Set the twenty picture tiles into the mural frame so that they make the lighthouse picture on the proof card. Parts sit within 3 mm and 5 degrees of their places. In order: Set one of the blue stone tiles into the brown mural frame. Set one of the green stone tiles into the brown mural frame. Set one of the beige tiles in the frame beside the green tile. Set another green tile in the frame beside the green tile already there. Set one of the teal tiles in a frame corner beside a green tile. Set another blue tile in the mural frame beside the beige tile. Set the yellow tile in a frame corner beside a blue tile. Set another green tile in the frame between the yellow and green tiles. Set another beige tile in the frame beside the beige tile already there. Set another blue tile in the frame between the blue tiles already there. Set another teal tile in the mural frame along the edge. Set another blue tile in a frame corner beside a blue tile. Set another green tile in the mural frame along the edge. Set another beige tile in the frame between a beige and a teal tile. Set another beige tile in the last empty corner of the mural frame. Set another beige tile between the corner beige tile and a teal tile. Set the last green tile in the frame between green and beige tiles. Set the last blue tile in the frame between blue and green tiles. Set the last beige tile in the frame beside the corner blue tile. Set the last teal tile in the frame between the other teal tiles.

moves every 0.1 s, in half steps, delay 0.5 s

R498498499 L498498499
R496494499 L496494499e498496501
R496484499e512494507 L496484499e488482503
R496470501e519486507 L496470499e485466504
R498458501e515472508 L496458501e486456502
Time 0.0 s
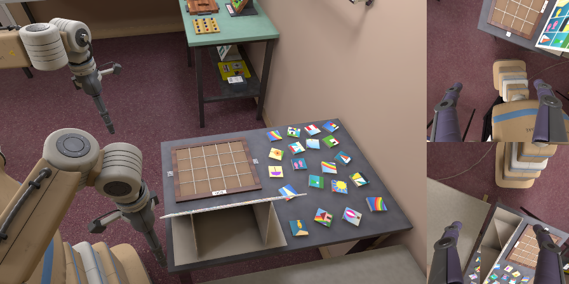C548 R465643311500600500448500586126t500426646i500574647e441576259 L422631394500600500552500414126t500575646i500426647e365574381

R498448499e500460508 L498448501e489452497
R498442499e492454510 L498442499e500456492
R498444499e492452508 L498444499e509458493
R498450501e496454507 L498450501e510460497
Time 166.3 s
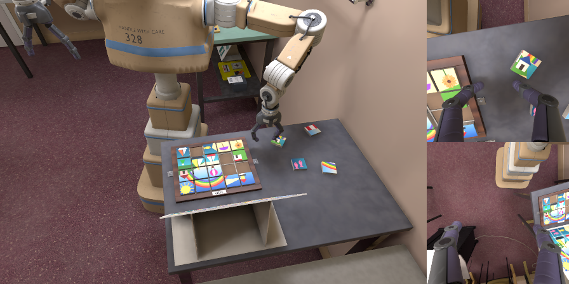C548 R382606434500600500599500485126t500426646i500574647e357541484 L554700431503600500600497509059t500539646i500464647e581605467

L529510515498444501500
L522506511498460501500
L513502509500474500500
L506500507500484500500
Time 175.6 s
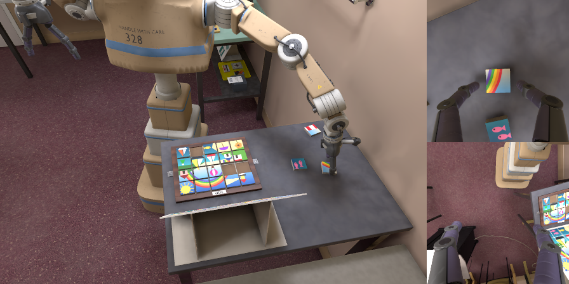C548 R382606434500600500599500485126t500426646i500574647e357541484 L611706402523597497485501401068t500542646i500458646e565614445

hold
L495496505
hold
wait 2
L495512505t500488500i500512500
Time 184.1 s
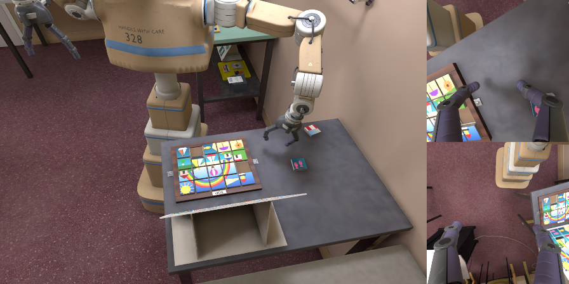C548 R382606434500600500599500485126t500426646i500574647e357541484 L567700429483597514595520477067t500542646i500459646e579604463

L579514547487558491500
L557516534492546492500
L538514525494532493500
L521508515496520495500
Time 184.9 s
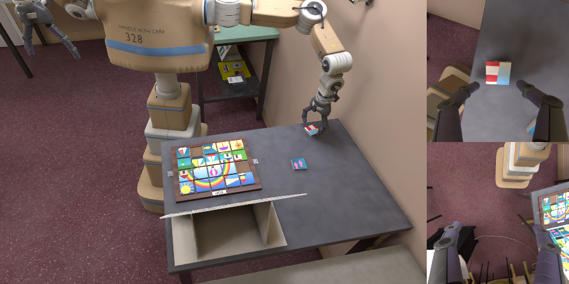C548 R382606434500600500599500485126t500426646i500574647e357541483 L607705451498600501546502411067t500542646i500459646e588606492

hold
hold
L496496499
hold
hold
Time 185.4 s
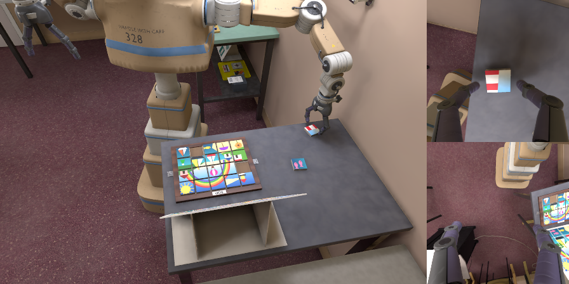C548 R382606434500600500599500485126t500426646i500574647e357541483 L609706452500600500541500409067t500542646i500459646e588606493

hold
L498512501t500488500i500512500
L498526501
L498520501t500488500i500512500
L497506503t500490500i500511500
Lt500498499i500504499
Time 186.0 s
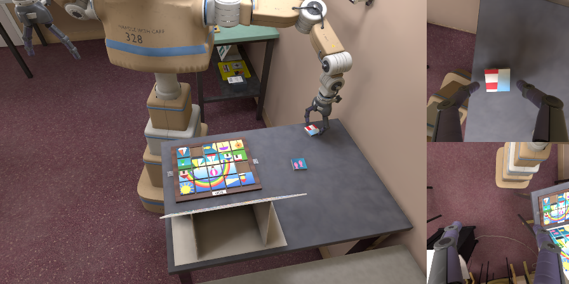C548 R382606434500600500599500485126t500426646i500574647e357541483 L608706452500600500541500409067t500542646i500459646e588606493

Lt500495499i500511498
Lt500491497i500516495
L499496502i500515496
L498486501t500488497i500517496
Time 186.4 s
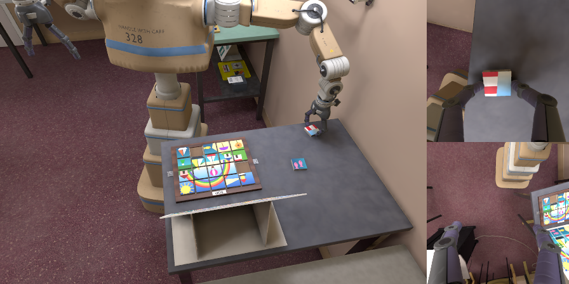C548 R382606434500600500599500485126t500426646i500574647e357541483 L608710452500600501541501409047t500531646i500467647e588607490

L496474499
L481466493498492499500
L464462483498484499500
L441462466498472501500
L423468453500462500500
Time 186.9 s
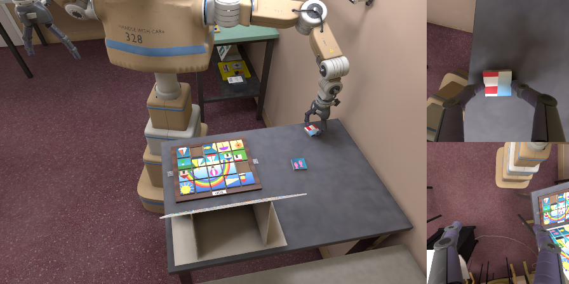C548 R382606434500600500599500485126t500426646i500574647e357541483 L608710452500600500541500409046t500531646i500469646e588607490

L405478441499454498500
L395488435498448499500
L391494437498446499500
L391496435498446501500
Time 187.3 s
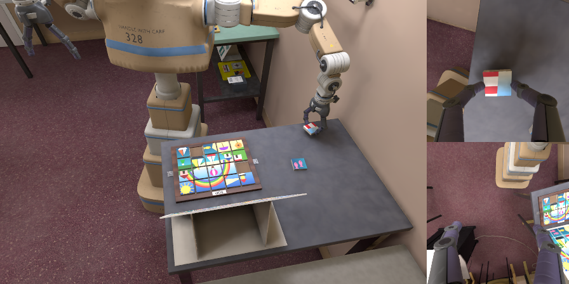C548 R382606434500600500599500485126t500426646i500574647e357541483 L605704450500600499546499411045t500531646i500469646e588606494

L391496435498446501500
L390496433499444498500
L391498435499444498500
L391500435498446499500e436498397
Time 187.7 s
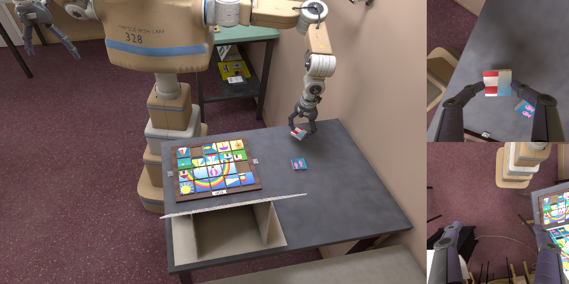C548 R382606434500600500599500485126t500426646i500574647e357541483 L586700437502600498572497430045t500531646i500469646e587605486

L396502439498448499500e428498404
L408504444499452498500e426504419
L421508453500460500500e429510430
L439510465500470500500
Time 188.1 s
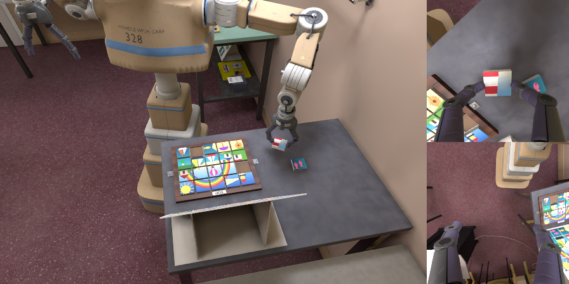C548 R382606434500600500599500485126t500426646i500574647e357541483 L564700423504600499593496463045t500531646i500469646e581604466

L461506478498480501500
L476502488498488501500
L489498497
hold
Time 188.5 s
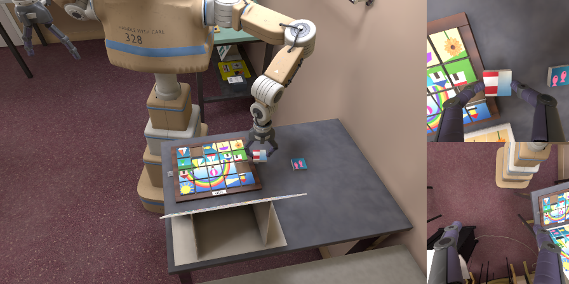C548 R382606434500600500599500485126t500426646i500574647e357541484 L543701409506600500600494499045t500531646i500469646e567604446

hold
hold
hold
L501496502
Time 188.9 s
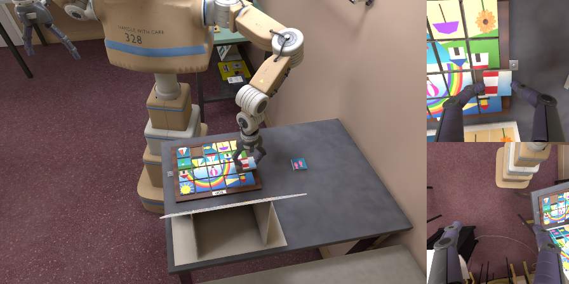C548 R382606434500600500599500485126t500426646i500574647e357541484 L533703403506600501599494516045t500531646i500469646e558606439

hold
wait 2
L501504502500498500500
L501510502
L499512502
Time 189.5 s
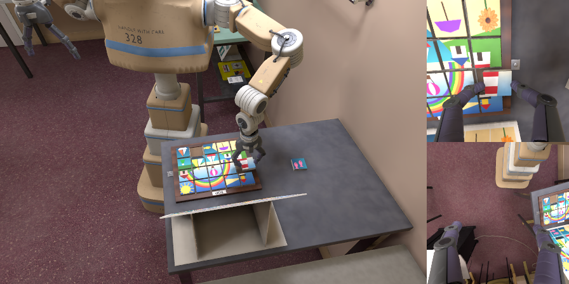C548 R382606434500600500599500485126t500426646i500574647e357541484 L533703403506600501599494516045t500531646i500469646e558606438

L499510502
L499504502
L499500502
hold
hold
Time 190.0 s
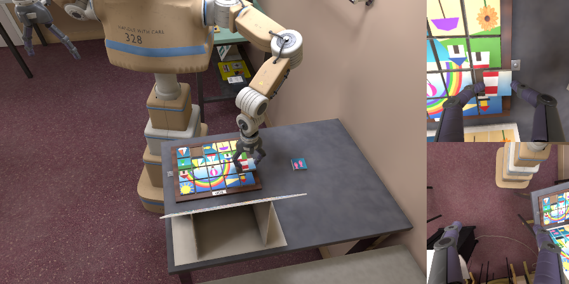C548 R382606434500600500599500485126t500426646i500574647e357541484 L533705403506600501598494517045t500531646i500469646e558607438

hold
Lt500494499i500508499
L499496502501500502500t500501500i500501500
L501492504498500515500t500502500i500498500
L504488505495500528500t500503500i500497500
L504484505493500535500
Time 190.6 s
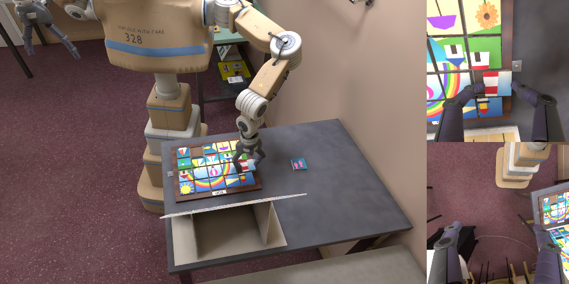C548 R382606434500600500599500485126t500426646i500574647e357541484 L533707403506600501598494517045t500531646i500469646e557608438

L501486504494500533500
L490490503496500522500t500501500
L481496499t500501500i500499500
L479498498
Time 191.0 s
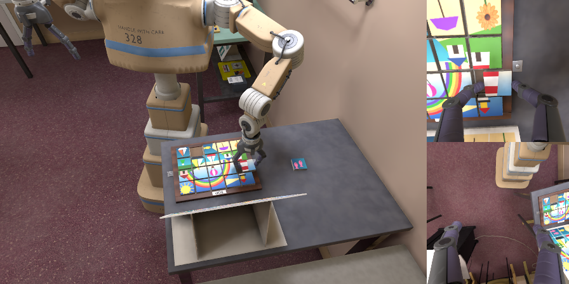C548 R382606434500600500599500485126t500426646i500574647e357541484 L533706403499600500599501517049t500533646i500467646e559608440

L481500499
L488500501
hold
hold
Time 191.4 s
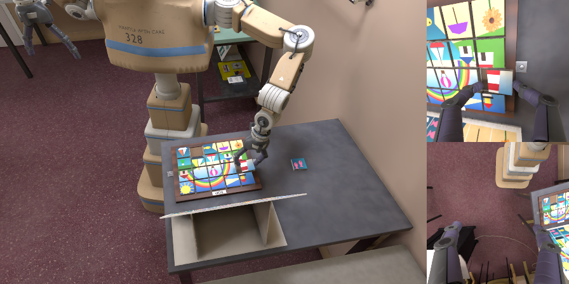C548 R382606434500600500599500485126t500426646i500574647e357541484 L532704403480598497597520516052t500535646i500466646e568609448

L497496503
hold
hold
hold
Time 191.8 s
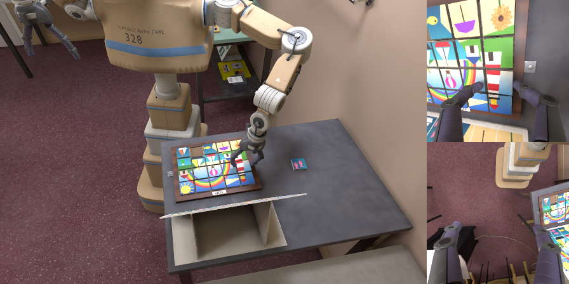C548 R382606434500600500599500485126t500426646i500574647e357541484 L529705402480598497597520516053t500535646i500465646e567609446

L502488501t500505500i500495500
L507478502t500507500i500493500
L518478505499502498500
L533484506
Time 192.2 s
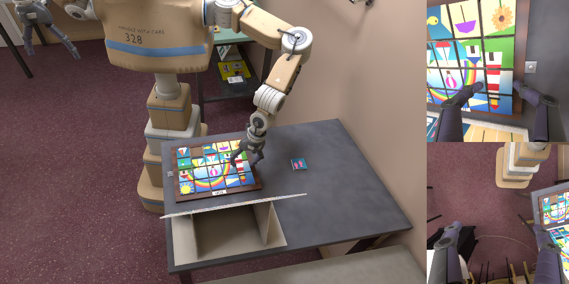C548 R382606434500600500599500485126t500426646i500574647e357541484 L529705403480598497597520516053t500535646i500465646e567609446

L555486505500504494500
L577486508502506491500
L594490509501506489500
L604494509501506487500e512488515
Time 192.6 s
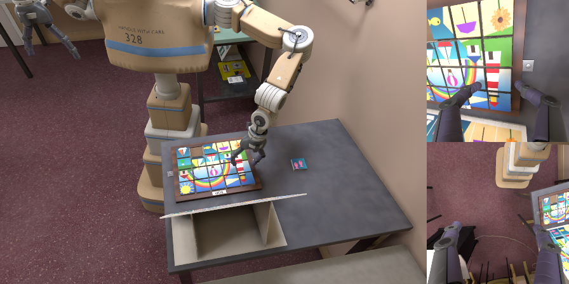C548 R382606434500600500599500485126t500426646i500574647e357541484 L530702403480598496597520516063t500540646i500461646e567608447

L606498510500508485500e510492508
L608500508500508485500e505494505
L600506510503506487500
L591510508501506487500
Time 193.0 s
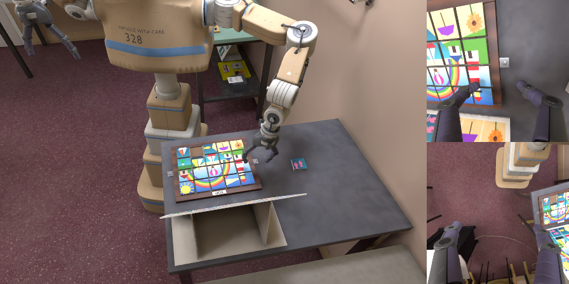C548 R382606434500600500599500485126t500426646i500574647e357541484 L544700404484599498598516513067t500542646i500459646e571606450

L577516508501504489500
L560518506500504492500
L536512504
L522506504501502496500
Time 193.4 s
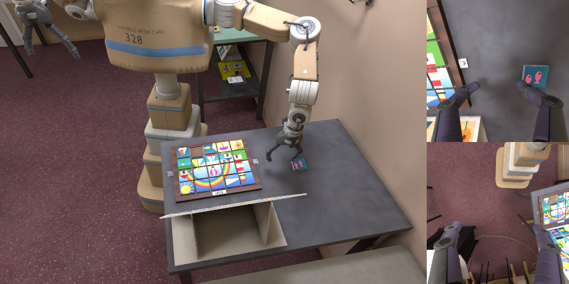C548 R382606434500600500599500485126t500426646i500574647e357541484 L567701405493600499599507508067t500542646i500459646e574605454

hold
L501498502499500498500
hold
hold
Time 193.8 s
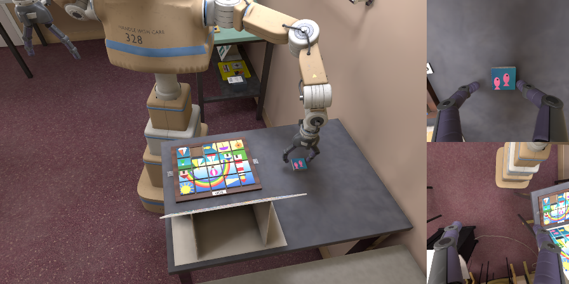C548 R382606434500600500599500485126t500426646i500574647e357541484 L582705406499600500600501504067t500542646i500459646e573607453

hold
hold
L497496503
hold
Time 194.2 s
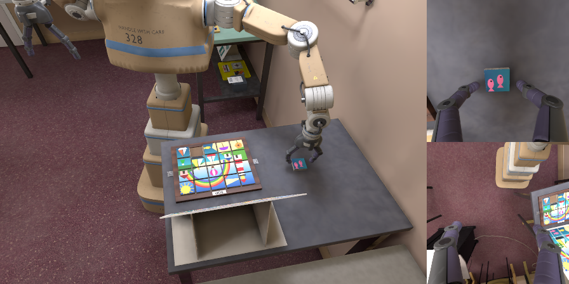C548 R382606434500600500599500485126t500426646i500574647e357541484 L584706407500600500600500504067t500542646i500459646e572607452

L497496503
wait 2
L499512504t500494500i500506500
L499528504t500488500i500512500
L497522503t500488500i500512500
Lt500488500i500512500
Lt500500501i500501500
Lt500497499i500507498
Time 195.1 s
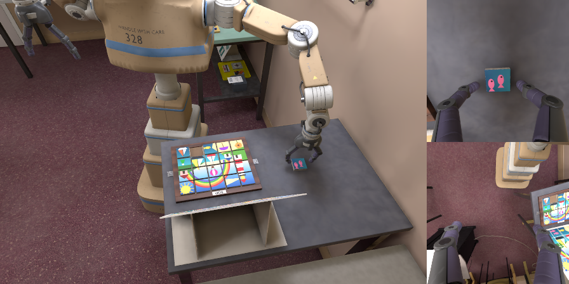C548 R382606434500600500599500485126t500426646i500574647e357541484 L584706407500600500600500504067t500542646i500459646e573607453

Lt500493498i500514497
L499494502t500490497i500516496
L499484502
L497472503t500487497i500517496
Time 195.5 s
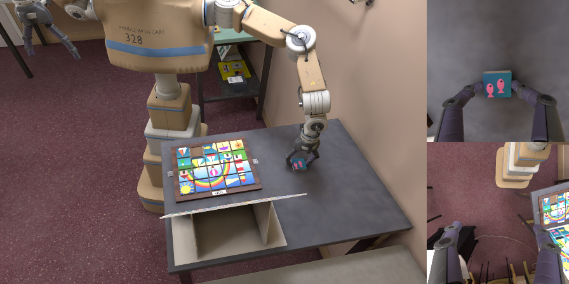C548 R382606434500600500599500485126t500426646i500574647e357541484 L584710407500600500600500504047t500531646i500468647e571610452

L481464507500506500500
L460462511500516500500
L432464517500528500500
L406468522501538502500
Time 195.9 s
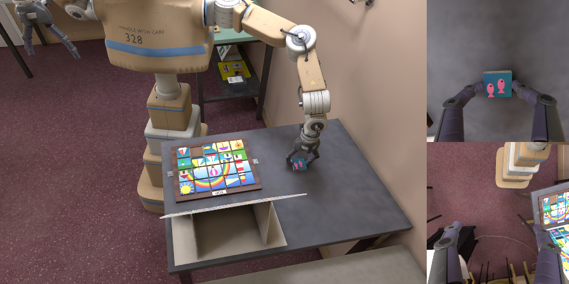C548 R382606434500600500599500485126t500426646i500574647e357541484 L584710407500600500600500504046t500532646i500469646e571610452

L389478526501544504500
L379488527501548504500e491488488
L373494529501552504500
L375494528503552503500
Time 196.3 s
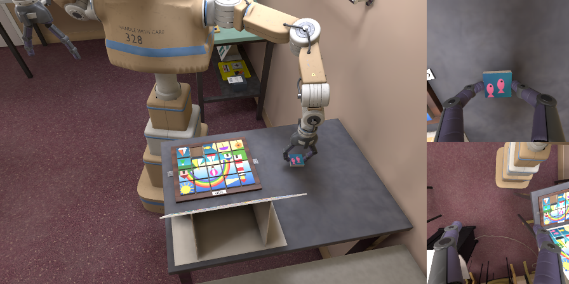C548 R382606434500600500599500485126t500426646i500574647e357541484 L579703408500600500600500496045t500531646i500469646e574606454

L376496530503550503500
L373498529503550503500
L373498529503552503500e437500436
L373496529503552503500e426498435
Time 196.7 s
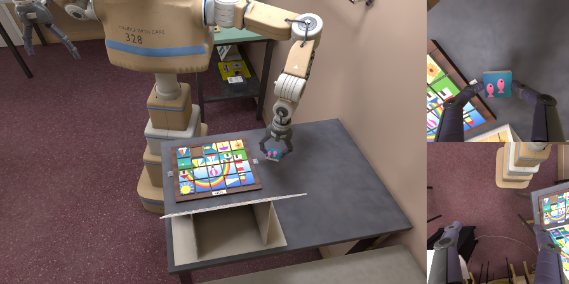C548 R382606434500600500599500485126t500426646i500574647e357541484 L555700412499600500593501464045t500531646i500469646e575603456

L373496529501552502500e417502438
L373500529501552502500e404504439
L383504526503548503500
L395506525502542501500
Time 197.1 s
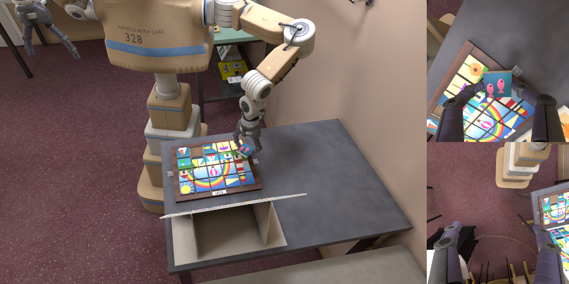C548 R382606434500600500599500485126t500426646i500574647e357541484 L529700418498600502573503432045t500531646i500469646e568603447

L412506520502536501500
L430508517501528502500
L453506511501518502500
L473504507501510502500
